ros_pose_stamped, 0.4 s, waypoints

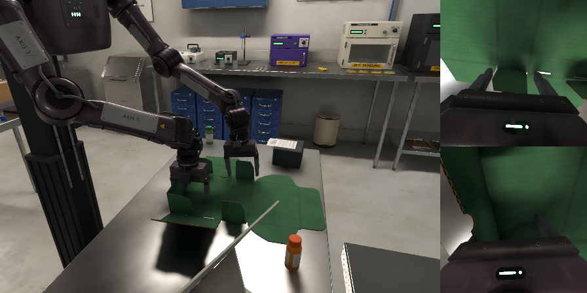R 423 -25 14, 2 0 -100, 100 4 2, 95. L 563 143 31, 13 0 -99, -99 -5 -12, 91. Base. Camera 718 -722 544, -24 87 -42, 96 26 -1
right_pose: {position: {x: 0.4231, y: -0.0253, z: 0.0138}, orientation: {x: 0.692, y: 0.722, z: 0.005, w: 0.006}}
right_gripper: {position: 0.0947}
left_pose: {position: {x: 0.5626, y: 0.1428, z: 0.0310}, orientation: {x: -0.722, y: 0.690, z: -0.046, w: 0.043}}
left_gripper: {position: 0.0910}
base: {forward: 0.0000, left: 0.0000, turn_left: 0.000}

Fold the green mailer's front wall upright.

right_pose: {position: {x: 0.4214, y: -0.0265, z: 0.0035}, orientation: {x: 0.690, y: 0.724, z: -0.010, w: -0.009}}
right_gripper: {position: 0.0951}
left_pose: {position: {x: 0.5605, y: 0.1418, z: 0.0300}, orientation: {x: -0.722, y: 0.690, z: -0.043, w: 0.043}}
base: {forward: 0.0000, left: -0.0001, turn_left: -0.001}
